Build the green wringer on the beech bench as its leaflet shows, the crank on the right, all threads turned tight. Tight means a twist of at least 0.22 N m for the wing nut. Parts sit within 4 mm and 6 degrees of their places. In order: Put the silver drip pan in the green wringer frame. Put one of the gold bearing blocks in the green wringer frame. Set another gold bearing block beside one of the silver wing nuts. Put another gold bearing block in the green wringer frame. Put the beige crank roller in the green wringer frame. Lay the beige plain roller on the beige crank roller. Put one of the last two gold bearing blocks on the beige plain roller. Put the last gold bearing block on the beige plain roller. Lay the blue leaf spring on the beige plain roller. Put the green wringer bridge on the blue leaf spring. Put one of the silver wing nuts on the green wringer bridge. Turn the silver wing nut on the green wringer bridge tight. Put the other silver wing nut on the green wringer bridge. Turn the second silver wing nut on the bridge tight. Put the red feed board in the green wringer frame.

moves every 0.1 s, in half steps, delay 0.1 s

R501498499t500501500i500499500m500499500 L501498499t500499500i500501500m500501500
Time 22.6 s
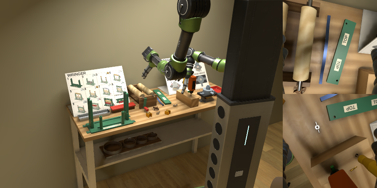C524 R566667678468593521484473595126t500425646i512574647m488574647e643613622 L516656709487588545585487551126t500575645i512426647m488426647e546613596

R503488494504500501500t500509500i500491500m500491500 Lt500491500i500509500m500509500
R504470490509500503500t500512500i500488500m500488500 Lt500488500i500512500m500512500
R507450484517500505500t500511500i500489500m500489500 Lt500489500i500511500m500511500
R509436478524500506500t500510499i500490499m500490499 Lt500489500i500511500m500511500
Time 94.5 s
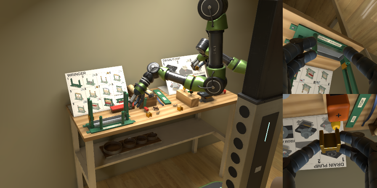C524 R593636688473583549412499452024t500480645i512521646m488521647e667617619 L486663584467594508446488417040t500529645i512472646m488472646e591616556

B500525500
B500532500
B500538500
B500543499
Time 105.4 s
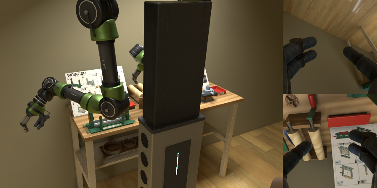C524 R495646649485596525413499451057t500462645i512537646m488537647e543616564 L366663519467594508446488417040t500529645i512472646m488472646e471616491

R482496632482502488500
R484496631483502490500
R481496630483500490500
R483496622486500490500
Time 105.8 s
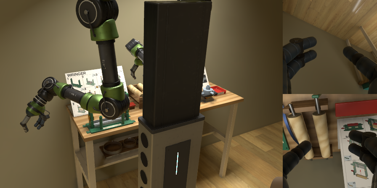C524 R492646671491599515412500452057t500462645i512537646m488537647e530607585 L366663519467594508446488417040t500529645i512472646m488472646e471616491

R483496609488500494500
R488498591491502494500
R490498570
R495498545498500497500
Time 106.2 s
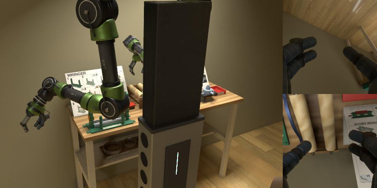C524 R489646688496600508412500453057t500462645i512537646m488537647e522595602 L366663519467594508446488417040t500529645i512472646m488472646e472616491

R499498523
R500498507500500500500
hold
hold
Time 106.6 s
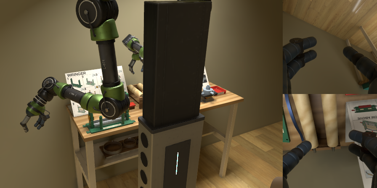C524 R489645691496600507412500453057t500462645i512537646m488537647e521592605 L366663519467594508446488417040t500529645i512472646m488472646e472616491

hold
R500504497 L502502499
R500514497e498514501 L502514499e498514501
R502530496e498530501 L502530499e498532501
R503546498e498544501 L502548499e498548501
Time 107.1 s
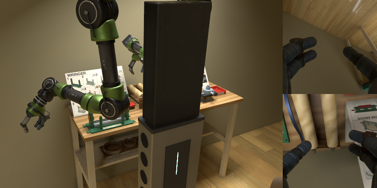C524 R489648691496600507412500453057t500462645i512537646m488537647e521594605 L366665519467594508446488417040t500529645i512472646m488472646e472618491

R502560499e500550503 L502560499e498552501
R502562499e500550503 L502562499e498554501
R502558499e500550503 L502558499e498554501
R502552499e498552501 L500552497e498554501
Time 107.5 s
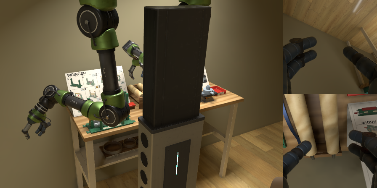C524 R489658691496600507412500453057t500462645i512537646m488537647e521602605 L366676519467594508446488417040t500529645i512472646m488472646e472627491

R502550499e500552503 L500550497e498554501
R502552499e500552503 L500552497e498554501
R502550499e498552501 L502552499e498554501
R500550497e498552501 L502550499e498554501
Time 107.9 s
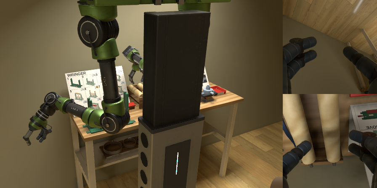C524 R489667691496600508412500453057t500462645i512537646m488537647e521612605 L366685519467594508446488417040t500529645i512472646m488472646e472636491

R500540497e498552501 L502542499e498554501
R500526497e498538501 L502526499e498540501
hold
hold
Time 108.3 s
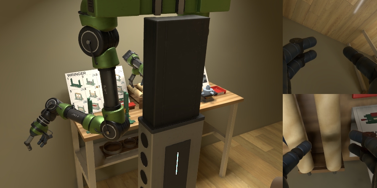C524 R489672691496600508412500453057t500462645i512537646m488537647e521619605 L366690519467594508446488417040t500529645i512472646m488472646e472643491

R503500498
hold
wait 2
R498516501
R497536502
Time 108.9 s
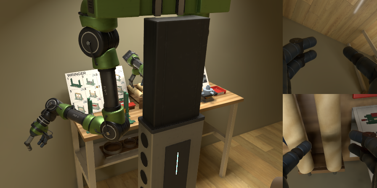C524 R489673691496600507412500453057t500462645i512537646m488537647e521619605 L366690519467594508446488417040t500529645i512472646m488472646e472643491

R495556503
R497564502
R497556502
R498542501
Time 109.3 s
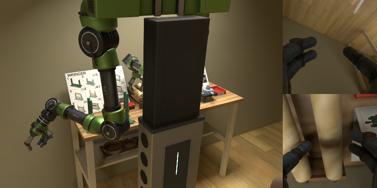C524 R488682692496600507412500453057t500462645i512537646m488537647e520617607 L366690519467594508446488417040t500529645i512472646m488472646e472643491

hold
R502510499
hold
hold
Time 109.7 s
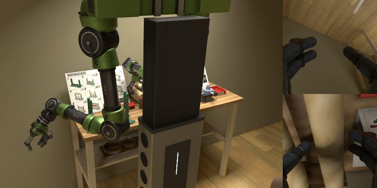C524 R488686692496600507412500453057t500462645i512537646m488537647e520616607 L366690519467594508446488417040t500529645i512472646m488472646e472643491

hold
Rt500504500i500496500m500496500
Rt500512500i500488500m500488500
Rm500488500
Rt500501500i500499500m500499500
Rt500508498i500495499m500494498
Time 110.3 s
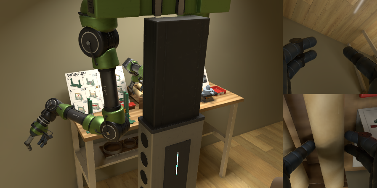C524 R488686692496600507412500453041t500471645i512529647m488528647e520616607 L366690519467594508446488417040t500529645i512472646m488472646e472643491

Rt500519494i500486496m500486496
Rt500529489i500477493m500477493
Rm500478493
Rt500528489i500477493m500476493
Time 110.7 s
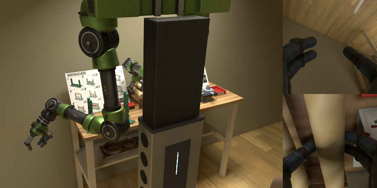C524 R488686692496600507412500453038t500473644i512528646m488528646e520616607 L366690519467594508446488417040t500529645i512472646m488472646e472643491

Rm500476492
R500496497
R502486496
R502474496
R503454498
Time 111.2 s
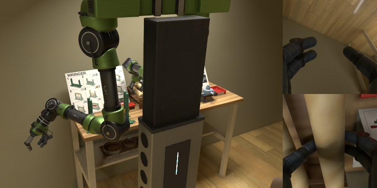C524 R488685692496600507412500453037t500473644i512528646m488528646e520617607 L366690519467594508446488417040t500529645i512472646m488472646e472643491

R505438497
R519416489
R537400479
R551388472
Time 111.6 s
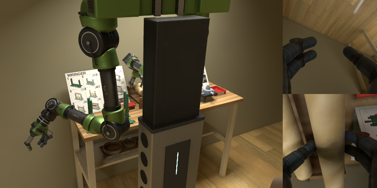C524 R490673691496600508412500453037t500473644i512528646m488528646e522620604 L366690519467594508446488417040t500529645i512472646m488472646e472643491

R554382469
R542372476500500500500
R525368480500496500500
R499370471500484500500
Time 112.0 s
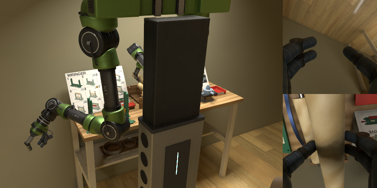C524 R497654687496600508412500452037t500473644i512528646m488528646e525623602 L366690519467594508446488417040t500529645i512472646m488472646e472643491

R478380454499470498500
R457408428499454498500
R442436406499444498500
R434464392499438498500
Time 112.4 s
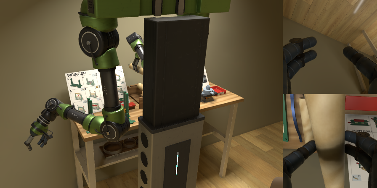C524 R492638677494600507425500434037t500473644i512528646m488528646e523624599 L366690519467594508446488417040t500529645i512472646m488472646e472643491

R433480390499436498500
R434492392497434500500
R435496397497434500500
R436496398498434501500
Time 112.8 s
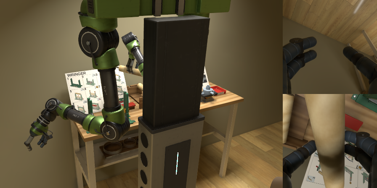C524 R480636659493600504455500411037t500473644i512528646m488528646e522630588 L366690519467594508446488417040t500529645i512472646m488472646e472643491

R438496397500434500500
R438496397500436500500
R438496397500436500500
R435496397500434500500
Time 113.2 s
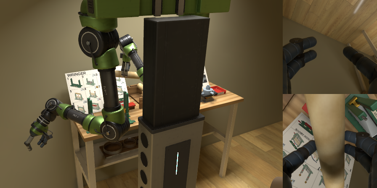C524 R469636642493600501491501400037t500473644i512528646m488528646e522634579 L366690519467594508446488417040t500529645i512472646m488472646e471643491

R434496392499434498500
R432498389499436498500
R431500387500438500500i500476492
R433514390500446500500
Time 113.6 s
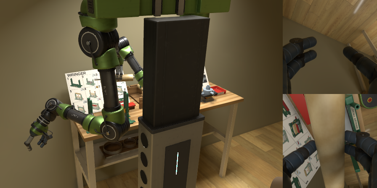C524 R458636624494600499528500404037t500473644i512528646m488528646e522636571 L366690519467594508446488417040t500529645i512472646m488472646e471643491

R440528400498454501500
R458548429498470501500
R478562462
R494560485
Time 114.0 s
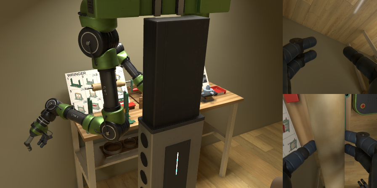C524 R449643610495600497548500412037t500473644i512528646m488528646e524638565 L366690519467594508446488417040t500529645i512472646m488472646e471643491

R502548496
R503532498
R504520499
R502510499
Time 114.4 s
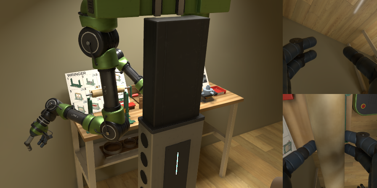C524 R449651610494600497548500412037t500473644i512528646m488528646e527639563 L366690519467594508446488417040t500529645i512472646m488472646e471643491

hold
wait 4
R504494499
hold
hold
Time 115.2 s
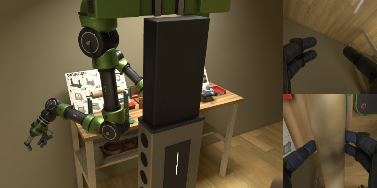C524 R449652610494600497548500412037t500473644i512528646m488528646e528640563 L366690519467594508446488417040t500529645i512472646m488472646e471643491

hold
R503506500
R503516500
R503520500
R503518500
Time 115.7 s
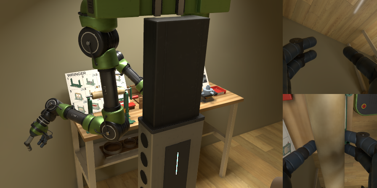C524 R449654610494600497548500412037t500473644i512528646m488528646e529640563 L366690519467594508446488417040t500529645i512472646m488472646e471643491

R503516498
R503516498
R503522498
R502532499
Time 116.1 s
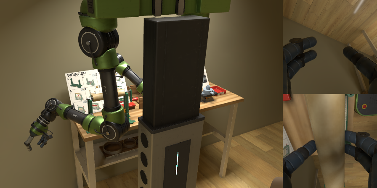C524 R449658610494600497548500412037t500473644i512528646m488528646e530640562 L366690519467594508446488417040t500529645i512472646m488472646e471643491

R503550500
R504568499
R504584499
R503592498
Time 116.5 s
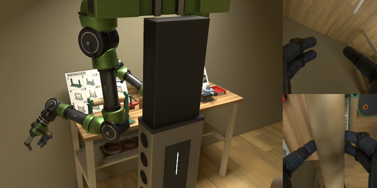C524 R449669611494600497548500412037t500473644i512528646m488528646e534642560 L366690519467594508446488417040t500529645i512472646m488472646e471643491

R503586498
R503570498500500500500
R502546499
R502526499
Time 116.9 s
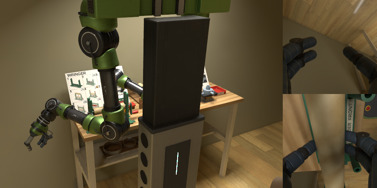C524 R449682610495600497548500412037t500473644i512528646m488528646e537642559 L366690519467594508446488417040t500529645i512472646m488472646e471643491

R502510499
hold
Rt500527490i500476491
hold
hold
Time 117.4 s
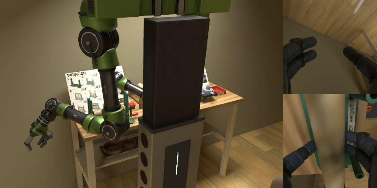C524 R449684610494600497548500412038t500473644i512528646m488528646e537642559 L366690519467594508446488417040t500529645i512472646m488472646e471643491

R504500499t500514496i500487497m500488497
Rt500501500i500500501m500500501
Rt500499500i500502500m500501500
Rt500498500i500503500m500503500
R502500499t500497500i500503500m500503500
Rt500494500i500506500m500506500
